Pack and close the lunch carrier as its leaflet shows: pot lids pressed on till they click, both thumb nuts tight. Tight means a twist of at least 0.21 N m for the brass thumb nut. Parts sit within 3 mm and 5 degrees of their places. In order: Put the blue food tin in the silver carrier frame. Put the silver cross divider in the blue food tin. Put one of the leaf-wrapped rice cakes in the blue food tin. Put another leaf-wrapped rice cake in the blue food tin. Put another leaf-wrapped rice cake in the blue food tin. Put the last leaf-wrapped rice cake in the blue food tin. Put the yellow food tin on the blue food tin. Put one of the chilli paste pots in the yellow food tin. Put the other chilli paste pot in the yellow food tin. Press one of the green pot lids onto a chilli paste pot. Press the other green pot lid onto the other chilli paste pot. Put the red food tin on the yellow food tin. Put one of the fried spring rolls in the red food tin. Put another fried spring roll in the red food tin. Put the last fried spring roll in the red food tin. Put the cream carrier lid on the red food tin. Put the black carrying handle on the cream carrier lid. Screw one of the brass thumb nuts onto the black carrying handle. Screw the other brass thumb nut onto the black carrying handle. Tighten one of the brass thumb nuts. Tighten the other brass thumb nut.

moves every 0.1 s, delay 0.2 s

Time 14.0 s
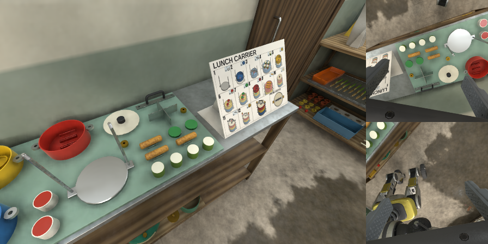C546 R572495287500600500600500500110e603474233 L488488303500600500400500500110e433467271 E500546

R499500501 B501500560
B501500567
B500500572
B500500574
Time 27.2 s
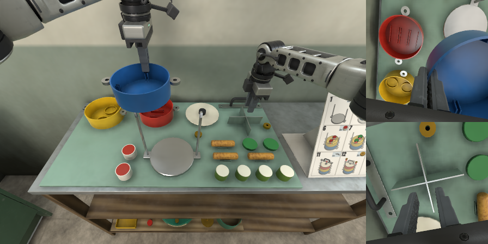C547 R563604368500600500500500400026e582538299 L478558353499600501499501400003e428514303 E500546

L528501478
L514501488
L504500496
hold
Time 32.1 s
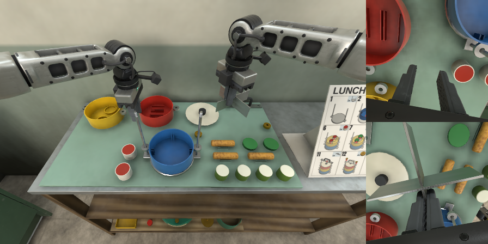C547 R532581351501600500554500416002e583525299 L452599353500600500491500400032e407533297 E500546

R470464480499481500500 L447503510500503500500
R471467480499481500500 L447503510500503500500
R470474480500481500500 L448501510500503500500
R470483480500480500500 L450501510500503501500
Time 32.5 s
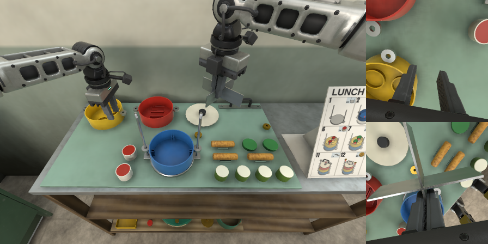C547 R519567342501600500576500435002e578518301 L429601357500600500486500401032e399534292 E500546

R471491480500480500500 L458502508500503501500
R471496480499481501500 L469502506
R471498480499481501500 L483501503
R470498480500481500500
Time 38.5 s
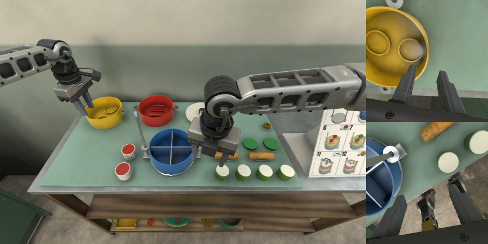C547 R521599309500600500591500459064e593533294 L409600361500600500482500402032e397535291 E500546

R514502506500505499500
R505501502
hold
R500500500
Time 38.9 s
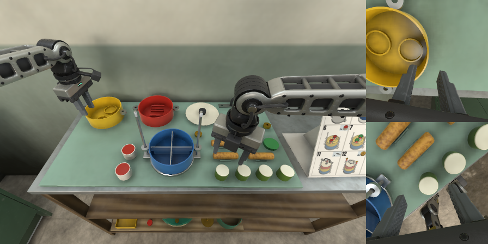C547 R531601312500600500586499449064e598533290 L409600361500600500482500402032e397535291 E500546

R499502499
R497512495
R495523491
R494531491500499501500
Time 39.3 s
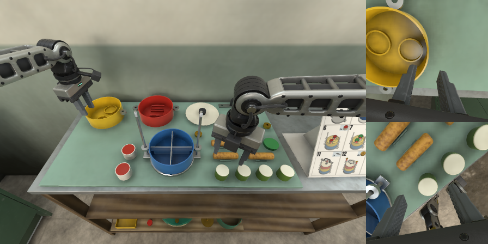C547 R530605311501600500586499449064e598534290 L409600361500600500482500402032e397535291 E500546

R495533492
R497527495
R498519497
R499510499
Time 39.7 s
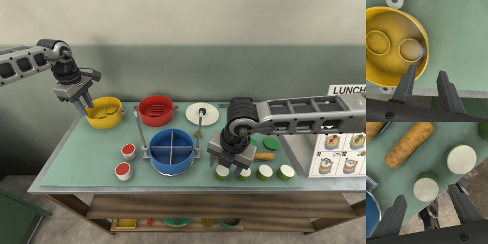C547 R528617308500600500587500450064e596541291 L409600361500600500482500402032e397535291 E500546

hold
hold
hold
R500500500500500500474
hold
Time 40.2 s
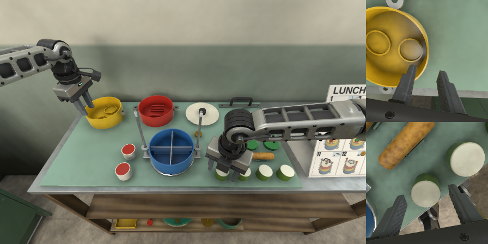C547 R528619307500600500587500450064e595542291 L409600361500600500482500402032e397535291 E500546

hold
R501500500500500500497
R499493500
R496480501500501500500
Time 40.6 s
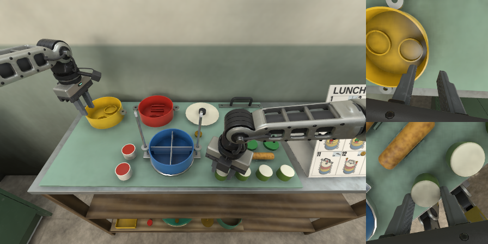C547 R528619308500600500587500450039e595542291 L409600361500600500482500402032e397535291 E500546

R489468503500502500500e494481507
R483460503500502500500e489478510
R478457505500503500500
R473460506500504500500
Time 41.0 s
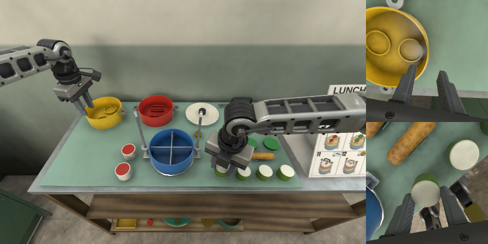C547 R525609308500600500586500448039e593536294 L409601361500600500482500402032e397535291 E500546

R467466508500505500500
R460475510500506500500
R455482511500506500500
R453486511500506500500
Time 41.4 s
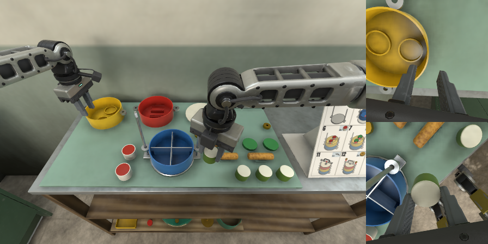C547 R512593311500600500582500443039e581530300 L409601361500600500482500402032e397535291 E500546

R453488511500507500500
R453489511500507500500
R458491509500505500500
R467493507501504500500
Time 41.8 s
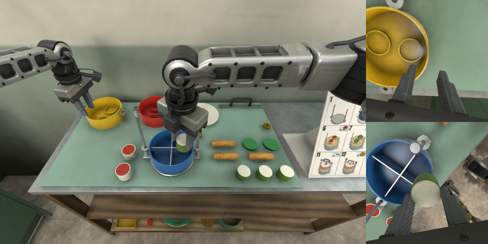C547 R492587316500600499576499435039e560528305 L409601361500600500482500402032e397535291 E500546

R480495505501503501500
R491497503
hold
hold
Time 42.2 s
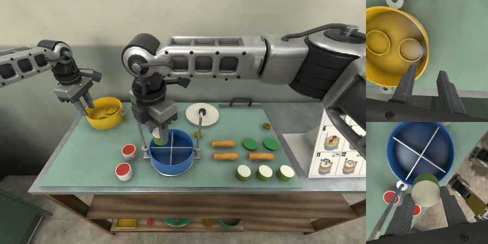C547 R480585319500600500572500431039e551528306 L409601361500600500482500402032e397535291 E500546

hold
R501509500
R501519500
R501531500
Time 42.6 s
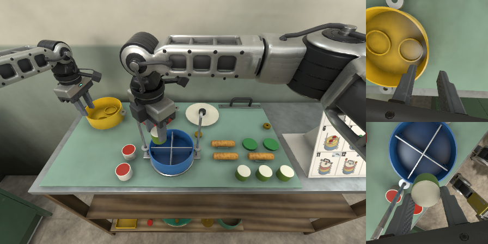C547 R480587319500600500572500431039e551528306 L409601361500600500482500402032e397535291 E500546

R500538501
R500542500
R500541500
R500536500
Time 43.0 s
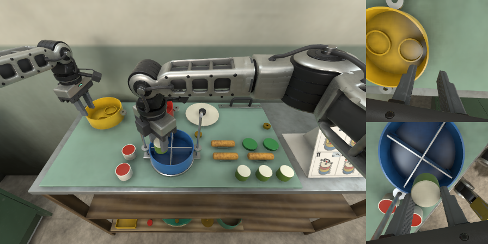C547 R480604319500600500572500431039e550536305 L409601361500600500482500402032e397535291 E500546

R500529500
R500519500
R500511500
R500505500
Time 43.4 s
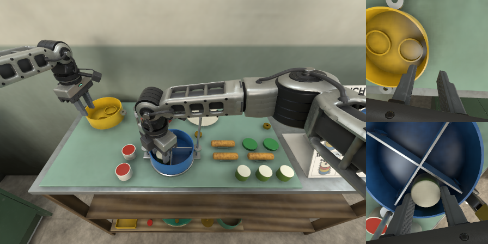C547 R480614319500600500572500431039e549543304 L409601361500600500482500402032e397535291 E500546

hold
hold
R500501500500500500506
hold
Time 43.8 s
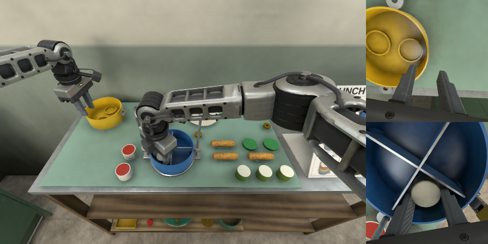C547 R480615319500600500572500431039e549544304 L409601361500600500482500402032e397535291 E500546

hold
hold
R500492500
R500478500
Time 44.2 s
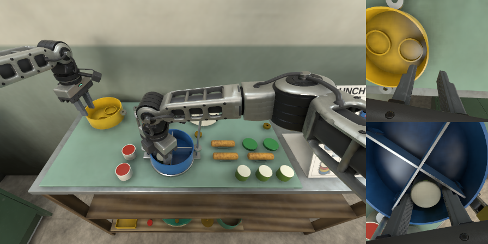C547 R480616319500600500572500431045e549544304 L409601361500600500482500402032e397535291 E500546

R500463500
R500453500
R501447500
R501445500
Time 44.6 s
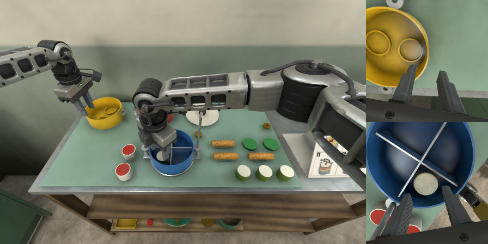C547 R480601319500600500572500431045e550536305 L409601361500600500482500402032e397535291 E500546

R508455495
R521472488501501498500
R535491482502502497500
R543506478502503497500
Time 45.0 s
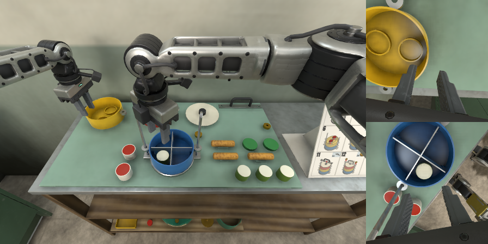C547 R484583317501600501572500431045e556526305 L409601361500600500482500402032e397535291 E500546

R547515479502503497500
R549519481502502496500
R551519486502502496500e543501488
R553519491503503496500
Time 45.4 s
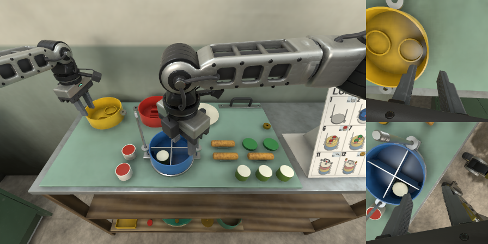C547 R507588307506600505569500428045e573527303 L409601361500600500482500402032e397535291 E500546

R553518497503503496500
R552518502503502496500
R552518506503502496500
R552517510503502496500
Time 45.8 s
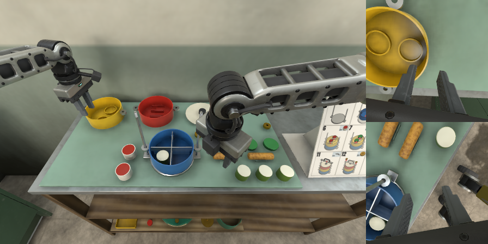C547 R529596306511599510566500425045e592528295 L409601361500600500482500402032e397535291 E500546

R547515512502502497500
R538512511502502497500
R524508507
R510503503
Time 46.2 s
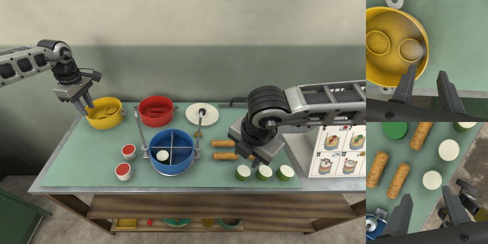C547 R548602311516598513564500423045e605530284 L409601361500600500482500402032e397535291 E500546

hold
hold
R498512499500501500519
R498524498
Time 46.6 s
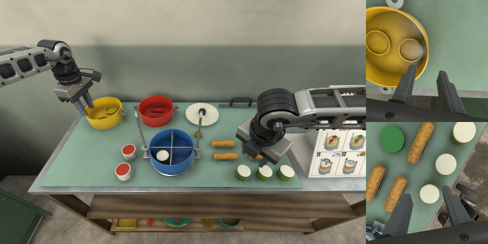C547 R549603311516598513564500423045e607531283 L409601361500600500482500402032e397535291 E500546

R498531498
R498531498e493513505
R498526499e493510505
R499518500
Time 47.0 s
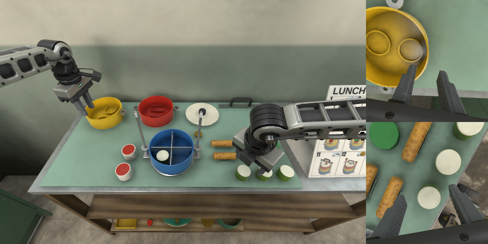C547 R548614310516598513563499423064e605536284 L409601361500600500482500402032e397535291 E500546

R499509500
R500503499
hold
hold
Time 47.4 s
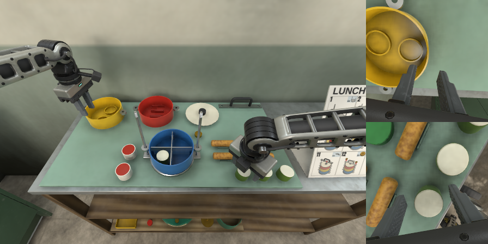C547 R548619310516598513563500423064e603538285 L409601361500600500482500402032e397535291 E500546

R500500500500500500474
hold
hold
hold
R500500500500500500497
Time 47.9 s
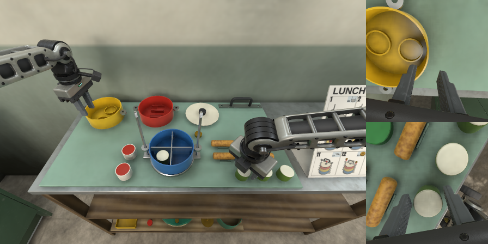C547 R548619310516598513563500423040e604538285 L409601361500600500482500402032e397535291 E500546

hold
R500498500
R496487497
R488475493
R475475484500499500500
R463480476
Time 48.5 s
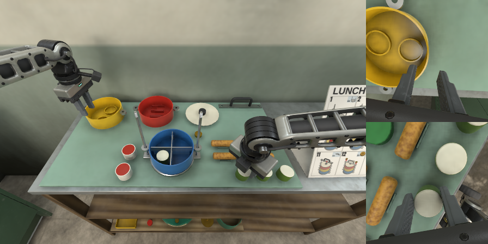C547 R547615309516598513564500423039e603536286 L409601361500600500482500402032e397535291 E500546

R456486473500499500500
R454488475500498500500
R453488479500498500500
R452487485e449500522
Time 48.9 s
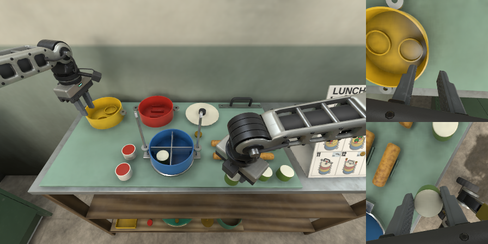C547 R531607300516598514565500424039e589537296 L409601361500600500482500402032e397535291 E500546

R452485497500498500500e450495518
R454483511
R463483527500498500500
R472484540500498500500
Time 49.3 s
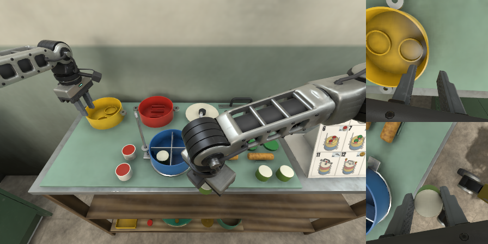C547 R508600297516598514567500426039e569535304 L409601361500600500482500402032e397535291 E500546

R482486548500498501500
R488487551500498501500
R493489553
R495490552501498500500
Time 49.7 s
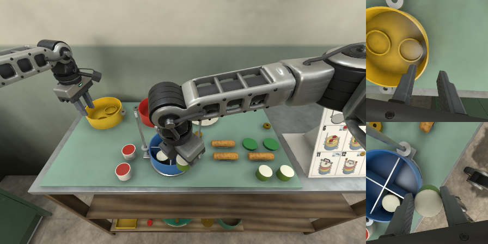C547 R499595313516598514569500427039e562532305 L409601361500600500482500402032e397535291 E500546

R497492544
R499494532
R500497517
R500499506
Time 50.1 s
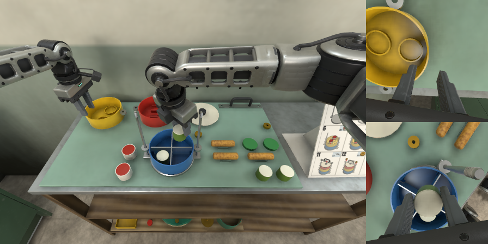C547 R497591333515598514570499429039e557530305 L409601361500600500482500402032e397535291 E500546

hold
hold
R501510500499500501500
R501522500
